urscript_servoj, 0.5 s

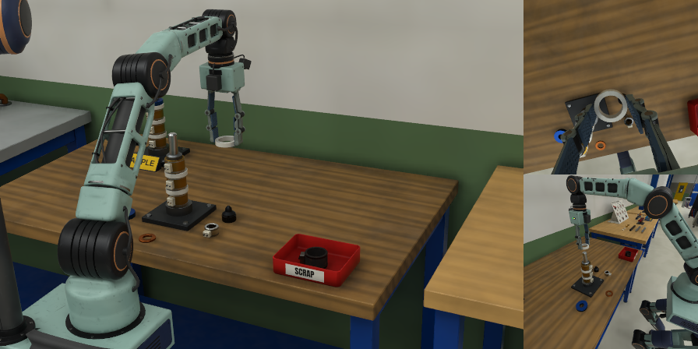R joints -11 40 -12 50 8 91 3, 632 56 207, 0 0 -100, -2 -100 0, 57. Torso joints 218. Base. Camera -904 -822 818, 82 42 -38, 44 -90 -4
servoj([-0.1951, 0.6923, -0.2150, 0.8750, 0.1326, 1.5837, 0.0552])
rq_move(150)
set_torso([0.218])
set_base([0.000, 0.000, 0.0000])

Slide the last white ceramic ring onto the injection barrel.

servoj([-0.3792, 0.5353, -0.2545, 0.9892, 0.1263, 1.6341, 0.1914])
rq_move(161)
set_base([0.000, 0.000, 0.0002])
